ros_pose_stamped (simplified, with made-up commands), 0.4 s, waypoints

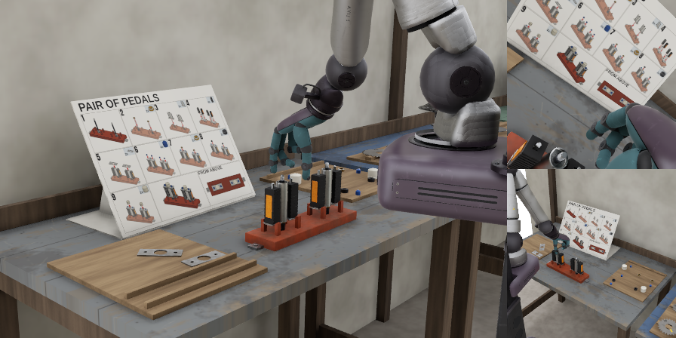R 382 -106 941, 1 0 -100, 94 -34 1, 49, tips 15 8 126, 22 88 128, 4 56 112, -10 40 66, -21 39 59. Base. Camera -82 1117 1261, 40 -89 -24, -91 -41 1
pose: {position: {x: 0.3819, y: -0.1056, z: 0.9411}, orientation: {x: 0.819, y: 0.573, z: 0.002, w: 0.004}}
gripper: {position: 0.0488}
thumb: {thumb_x: 0.0151, thumb_y: 0.0083, thumb_z: 0.1263}
index: {index_x: 0.0215, index_y: 0.0885, index_z: 0.1278}
middle: {middle_x: 0.0044, middle_y: 0.0557, middle_z: 0.1116}
ring: {ring_x: -0.0100, ring_y: 0.0402, ring_z: 0.0661}
little: {little_x: -0.0215, little_y: 0.0390, little_z: 0.0593}
base: {forward: 0.0000, left: 0.0000, turn_left: 0.000}

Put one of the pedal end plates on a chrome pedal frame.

gripper: {position: 0.0705}
thumb: {thumb_x: 0.0151, thumb_y: -0.0119, thumb_z: 0.1227}
index: {index_x: 0.0160, index_y: 0.1058, index_z: 0.1239}
middle: {middle_x: 0.0065, middle_y: 0.0435, middle_z: 0.0751}
ring: {ring_x: -0.0100, ring_y: 0.0403, ring_z: 0.0657}
little: {little_x: -0.0207, little_y: 0.0392, little_z: 0.0589}
base: {forward: 0.0000, left: -0.0001, turn_left: 0.000}
